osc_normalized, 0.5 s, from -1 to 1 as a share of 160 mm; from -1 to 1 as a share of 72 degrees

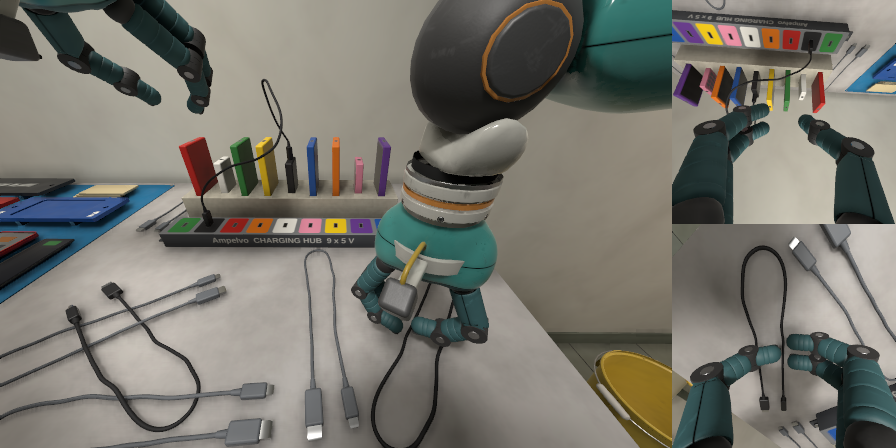R 344 -78 32, 0 0 -100, 52 85 0, 5, tips 0 -12 129, 12 11 130, -12 11 130. L 475 175 245, 71 -1 -70, 0 100 -1, 32, tips 0 25 146, 12 -24 147, -12 -24 146. Base. Head 0 33. Camera 197 0 259, 84 0 -54, 0 -100 0

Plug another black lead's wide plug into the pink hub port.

[-0.003, 0.003, -0.058, 0.000, 0.000, 0.000, 0.92, 0.000, 0.000, 0.000, 0.000, 0.000, 0.000, 0.000, 0.000, 0.000, 0.000, 0.000, 0.000, 0.000, 0.000, 0.000, 0.50, 0.000, 0.000, 0.000, 0.000, 0.000, 0.000, 0.000, 0.000, 0.000, 0.000, 0.000, 0.000, 0.000, 0.000]
